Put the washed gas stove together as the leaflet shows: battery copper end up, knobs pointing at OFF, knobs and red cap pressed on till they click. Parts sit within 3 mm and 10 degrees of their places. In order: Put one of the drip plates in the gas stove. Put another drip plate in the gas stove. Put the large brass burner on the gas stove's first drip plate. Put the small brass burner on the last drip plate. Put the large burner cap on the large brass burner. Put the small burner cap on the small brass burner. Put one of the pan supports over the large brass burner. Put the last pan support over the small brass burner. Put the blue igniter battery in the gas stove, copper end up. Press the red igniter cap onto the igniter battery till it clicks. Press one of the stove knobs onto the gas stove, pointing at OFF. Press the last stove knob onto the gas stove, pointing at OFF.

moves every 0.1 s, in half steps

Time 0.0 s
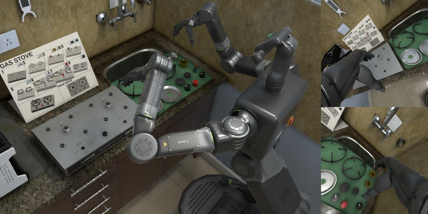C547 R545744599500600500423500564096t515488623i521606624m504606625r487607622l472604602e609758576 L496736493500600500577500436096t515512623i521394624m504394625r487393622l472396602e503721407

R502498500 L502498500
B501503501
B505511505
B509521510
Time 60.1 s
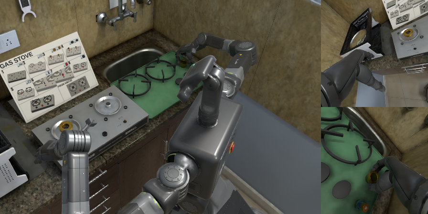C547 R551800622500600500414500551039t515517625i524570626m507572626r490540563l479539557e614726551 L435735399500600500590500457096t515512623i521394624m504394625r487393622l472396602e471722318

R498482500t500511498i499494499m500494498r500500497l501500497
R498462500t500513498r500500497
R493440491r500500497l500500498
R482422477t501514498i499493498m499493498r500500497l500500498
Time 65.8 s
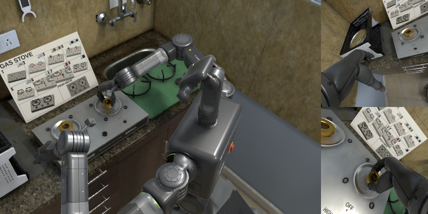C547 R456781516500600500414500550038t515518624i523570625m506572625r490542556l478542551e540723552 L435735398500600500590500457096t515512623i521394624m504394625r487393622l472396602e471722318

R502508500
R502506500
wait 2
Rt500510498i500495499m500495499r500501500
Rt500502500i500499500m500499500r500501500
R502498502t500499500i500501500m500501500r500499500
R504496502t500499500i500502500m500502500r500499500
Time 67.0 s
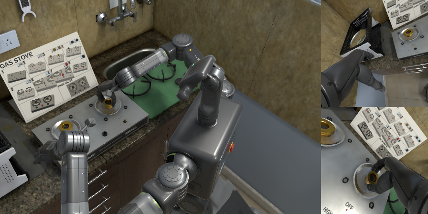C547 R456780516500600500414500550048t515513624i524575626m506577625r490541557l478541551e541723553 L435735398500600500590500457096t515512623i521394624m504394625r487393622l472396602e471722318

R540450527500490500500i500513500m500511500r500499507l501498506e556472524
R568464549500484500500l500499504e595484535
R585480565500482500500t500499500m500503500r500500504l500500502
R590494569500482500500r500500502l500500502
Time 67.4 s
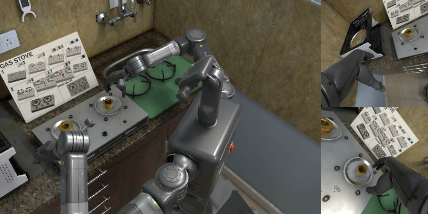C547 R468772525500600500409499542068t515505624i524588626m506588625r490540563l478540556e558719558 L435735398500600500590500457096t515512623i521394624m504394625r487393622l472396602e471722318

R590504567500482500500r500500502
R588508567500482500500r500500502
R587508565498482498500l500500502
R587508565498480498500r500500501
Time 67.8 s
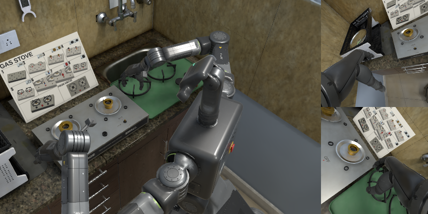C547 R487774539500600500404500529067t514505625i524588626m506588625r490540565l478540558e585722560 L435735398500600500590500457096t515512623i521394624m504394625r487393622l472396602e471722318

R588508567500480500500l501500501
R588510567500482500500l501499501
R588508567500482500500
R586508567500482500500e585510463
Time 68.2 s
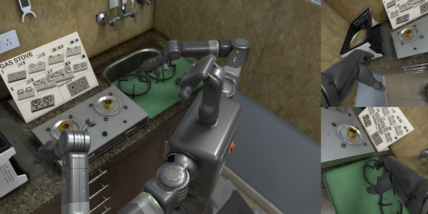C547 R504775551500600499402500517067t514505625i524588626m506588625r490540566l479539560e608724554 L435735398500600500590500457096t515512623i521394624m504394625r487393622l472396602e471722318

R586510567502482498500e573512464
R585510565502480498500e564512467
R585508565500480500500e552510468
R586508567500482500500e544510470
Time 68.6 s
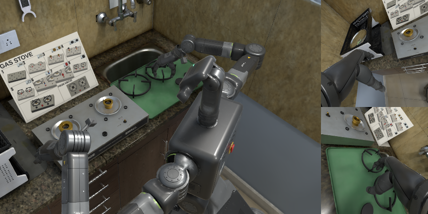C547 R524778567499600500400499502067t514505625i524588626m506588625r490540566l479539560e622726546 L435735398500600500590500457096t515512623i521394624m504394625r487393622l472396602e471722318

R586514567500482498500e532510475
R581518564500480498500
R569524555500482500500
R556530544502486500500
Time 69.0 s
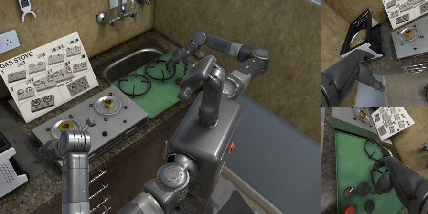C547 R542782581499600499401499489067t514505625i524588626m506588625r490540566l479539560e628728542 L435735398500600500590500457096t515512623i521394624m504394625r487393622l472396602e471722318

R536532529502490498500
R519530515502492498500
R504518506
hold
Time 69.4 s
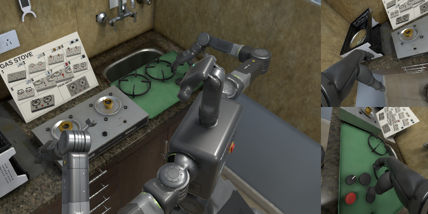C547 R547788585500600500401500483067t514505625i524588626m506588625r490540566l479539560e627728542 L435735398500600500590500457096t515512623i521394624m504394625r487393622l472396602e471722318

hold
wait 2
R498500498
R496500498
R496500498
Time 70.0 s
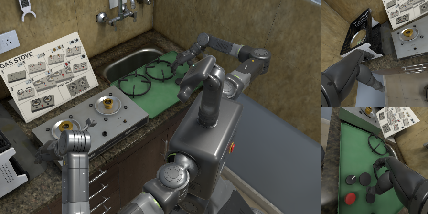C547 R547788585500600500401500483067t514505625i524588626m506588625r490540566l479539560e627728542 L435735398500600500590500457096t515512623i521394624m504394625r487393622l472396602e471722318

R496498498
hold
hold
R498522498
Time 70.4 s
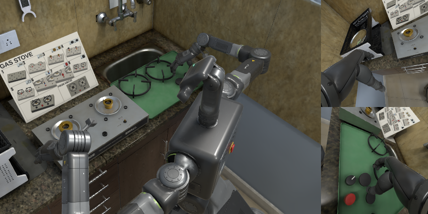C547 R547788585500600500401500483067t514505625i524588626m506588625r490540566l479539560e627728542 L435735398500600500590500457096t515512623i521394624m504394625r487393622l472396602e471722318

R498544498
R498554500
R498554500
R498544500
